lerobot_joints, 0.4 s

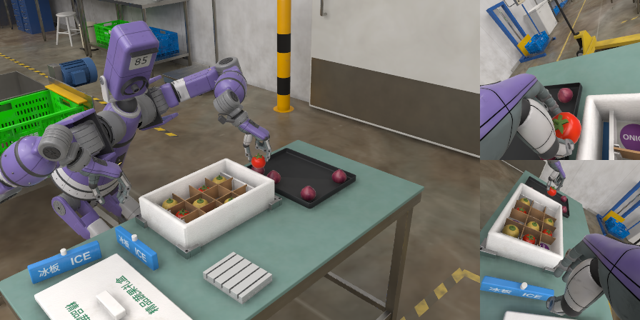R joints 146 99 -77 109 121 -93 -32, 359 -391 233, 0 0 -100, 62 78 0, 32, tips 15 23 124, 21 70 126, 4 70 126, -13 70 122. L joints 147 45 -104 117 65 -78 93, 555 129 145, 6 -8 -99, -97 -26 -4, 24, tips 15 -20 124, 15 -74 125, 6 -45 63, -10 -43 56. Torso joints 301. Base. Camera 1194 -1212 905, -42 79 -46, 89 45 -4
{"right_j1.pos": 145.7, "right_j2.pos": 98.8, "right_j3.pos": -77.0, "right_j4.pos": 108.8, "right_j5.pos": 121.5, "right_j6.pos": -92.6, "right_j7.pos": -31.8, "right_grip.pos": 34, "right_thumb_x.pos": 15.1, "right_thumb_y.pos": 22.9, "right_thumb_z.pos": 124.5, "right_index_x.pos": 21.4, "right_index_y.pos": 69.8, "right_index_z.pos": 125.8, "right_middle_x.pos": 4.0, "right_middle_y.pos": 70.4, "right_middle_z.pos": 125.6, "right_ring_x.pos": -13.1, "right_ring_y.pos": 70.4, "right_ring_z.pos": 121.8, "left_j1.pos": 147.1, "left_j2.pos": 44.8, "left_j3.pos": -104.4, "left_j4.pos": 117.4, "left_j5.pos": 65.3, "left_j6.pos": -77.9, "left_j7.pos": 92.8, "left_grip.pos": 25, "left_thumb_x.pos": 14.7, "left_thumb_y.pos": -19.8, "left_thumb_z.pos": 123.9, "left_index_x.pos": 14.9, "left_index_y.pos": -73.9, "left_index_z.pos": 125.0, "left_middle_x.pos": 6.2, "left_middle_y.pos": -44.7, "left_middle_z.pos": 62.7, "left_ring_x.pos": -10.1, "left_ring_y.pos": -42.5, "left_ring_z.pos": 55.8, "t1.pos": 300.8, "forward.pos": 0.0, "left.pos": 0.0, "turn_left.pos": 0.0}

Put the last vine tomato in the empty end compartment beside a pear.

{"right_j1.pos": 145.8, "right_j2.pos": 98.8, "right_j3.pos": -77.0, "right_j4.pos": 108.9, "right_j5.pos": 121.5, "right_j6.pos": -92.6, "right_j7.pos": -31.7, "right_grip.pos": 34, "right_thumb_x.pos": 15.3, "right_thumb_y.pos": 22.9, "right_thumb_z.pos": 124.5, "right_index_x.pos": 21.3, "right_index_y.pos": 69.8, "right_index_z.pos": 125.8, "right_middle_x.pos": 4.0, "right_middle_y.pos": 70.5, "right_middle_z.pos": 125.6, "right_ring_x.pos": -13.1, "right_ring_y.pos": 70.5, "right_ring_z.pos": 121.8, "left_j1.pos": 147.9, "left_j2.pos": 29.1, "left_j3.pos": -102.4, "left_j4.pos": 122.3, "left_j5.pos": 70.5, "left_j6.pos": -94.4, "left_j7.pos": 122.0, "left_grip.pos": 10, "left_thumb_x.pos": 16.1, "left_thumb_y.pos": -30.6, "left_thumb_z.pos": 122.2, "left_index_x.pos": 16.2, "left_index_y.pos": -63.5, "left_index_z.pos": 123.2, "left_middle_x.pos": 6.2, "left_middle_y.pos": -44.7, "left_middle_z.pos": 62.6, "left_ring_x.pos": -10.0, "left_ring_y.pos": -42.5, "left_ring_z.pos": 55.7, "t1.pos": 300.8, "forward.pos": -0.1, "left.pos": -0.1, "turn_left.pos": 0.0}
